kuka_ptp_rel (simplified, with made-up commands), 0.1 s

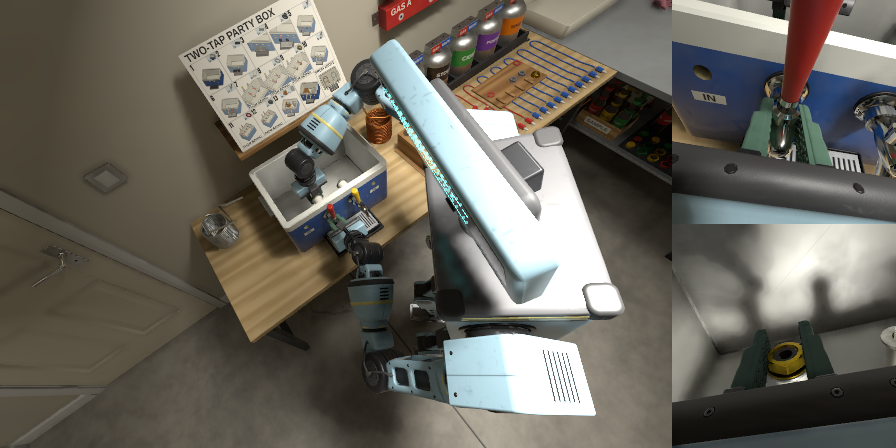R joints 112 51 -121 98 94 -69 -82, 464 -325 145, -2 -3 -100, -81 -59 3, 30. L joints 49 2 -77 101 -4 -48 -138, 387 -219 163, 57 -74 -37, -80 -60 -4, 23. Torso joints 503. Base. Camera 207 273 1079, 17 -46 -87, -99 -5 -16

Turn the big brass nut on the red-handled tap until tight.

R: GRIP(0.0)
L: GRIP(0.3)
